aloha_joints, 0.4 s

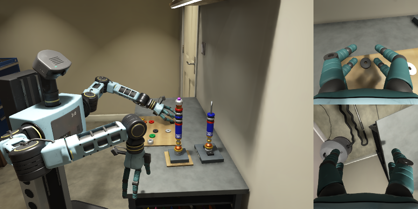R joints 108 35 -96 81 -76 97 136, 529 -173 108, 0 0 -100, 0 100 0, 112, tips 19 -66 131, 19 66 131, -19 66 131, -19 -66 131. L joints 74 112 -88 119 -134 23 -40, 483 524 54, 85 15 -50, 17 -99 -1, 39, tips 19 28 131, 19 -27 131, -19 -29 131, -19 28 131. Torso joints 489. Base. Camera 810 -774 658, -30 88 -36, 95 31 -2
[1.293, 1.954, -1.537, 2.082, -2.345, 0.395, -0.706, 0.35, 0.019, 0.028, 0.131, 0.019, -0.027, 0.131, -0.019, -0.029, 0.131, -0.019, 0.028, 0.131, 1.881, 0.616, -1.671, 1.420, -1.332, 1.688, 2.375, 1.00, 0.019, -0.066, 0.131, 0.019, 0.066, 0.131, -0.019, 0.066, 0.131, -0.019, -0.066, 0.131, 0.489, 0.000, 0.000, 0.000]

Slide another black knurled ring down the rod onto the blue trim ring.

[1.321, 1.937, -1.607, 2.071, -2.446, 0.376, -0.631, 0.36, 0.019, 0.029, 0.131, 0.019, -0.028, 0.131, -0.019, -0.028, 0.131, -0.019, 0.029, 0.131, 1.881, 0.617, -1.671, 1.420, -1.332, 1.688, 2.376, 1.00, 0.019, -0.066, 0.131, 0.019, 0.066, 0.131, -0.019, 0.066, 0.131, -0.019, -0.066, 0.131, 0.489, 0.000, 0.000, 0.000]
